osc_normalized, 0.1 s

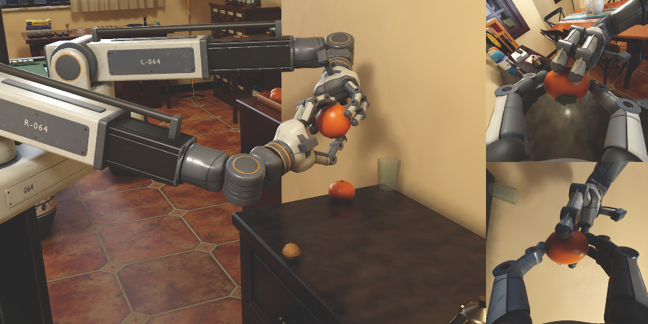R 655 98 222, 37 91 19, -39 -3 92, 55, tips 0 -38 145, 12 32 147, -12 36 147. L 656 103 223, 18 -91 -38, -92 -2 -38, 58, tips 0 39 146, 12 -34 147, -12 -37 147. Camera 903 -950 522, -36 87 -33, 93 37 -2

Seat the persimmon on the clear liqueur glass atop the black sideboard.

[0.000, 0.000, 0.000, 0.000, 0.000, 0.000, 0.10, 0.000, -0.042, 0.004, 0.000, 0.032, 0.001, 0.000, 0.032, 0.002, 0.000, 0.000, 0.000, 0.000, 0.000, 0.000, 0.35, 0.000, 0.000, 0.000, 0.000, 0.000, 0.000, 0.000, 0.000, 0.000]
